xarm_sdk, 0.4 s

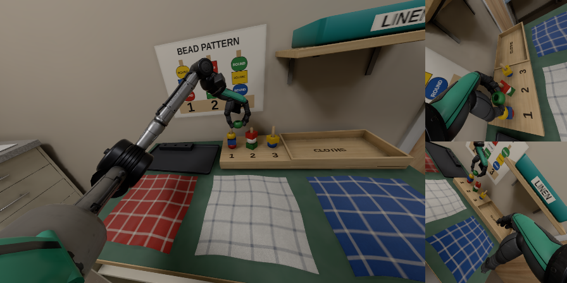R 515 -189 265, 9 0 -100, 74 67 7, 96, tips 15 -12 123, 21 106 124, 4 106 125, -13 107 122, -28 104 102. L 656 244 160, -1 0 -100, -76 66 1, 30, tips 15 -23 124, 24 -68 125, 6 -67 125, -10 -42 56, -22 -42 51. Base. Head 32 17. Camera 201 49 380, 71 50 -50, 50 -85 -14
right.set_servo_cartesian([515.1, -188.7, 264.8, 176.0, 3.3, 132.1])
right.set_gripper_position(850)
right.move_thumb(14.9, -12.0, 123.1)
right.move_index(21.1, 105.7, 124.2)
right.move_middle(4.0, 106.3, 125.3)
right.move_ring(-12.5, 106.7, 121.6)
right.move_little(-28.1, 104.4, 102.2)
left.set_servo_cartesian([655.7, 243.9, 159.5, 179.3, -0.4, -130.9])
left.set_gripper_position(263)
left.move_thumb(15.3, -23.0, 123.9)
left.move_index(23.9, -68.1, 125.1)
left.move_middle(6.1, -67.3, 125.0)
left.move_ring(-10.0, -42.3, 56.1)
left.move_little(-22.1, -41.5, 50.8)
base.move(0.0, 0.0, 0.0)
head.move(31.6, 17.2)

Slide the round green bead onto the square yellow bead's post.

right.set_servo_cartesian([514.8, -188.7, 264.9, 176.0, 3.3, 132.1])
left.set_servo_cartesian([690.5, 181.7, 159.1, 179.8, -0.4, -131.4])
left.set_gripper_position(131)
left.move_thumb(15.9, -31.0, 122.4)
left.move_index(23.6, -64.4, 124.4)
left.move_middle(6.1, -63.0, 123.8)
left.move_ring(-10.4, -41.7, 56.8)
left.move_little(-21.5, -41.7, 51.4)
